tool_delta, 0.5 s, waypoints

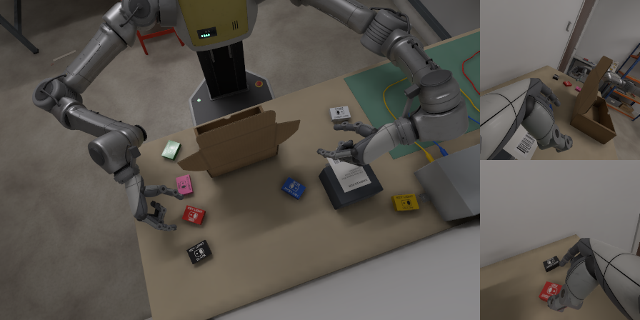R -238 692 120, 74 66 -13, -19 2 -98, 44, tips 12 9 134, 16 92 136, 7 47 80, -11 43 71. L 178 621 287, -67 57 47, 56 -2 83, 45, tips 12 -9 134, 16 -92 136, 6 -47 80, -10 -43 71. Base. Camera 765, -8 93 36, 100 9 0

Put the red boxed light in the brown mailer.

R488496521500498500489t501507500i500490500m500499500r500500500 L464405533501476499490t501492500i500506500m500500500r499500500 B500500500
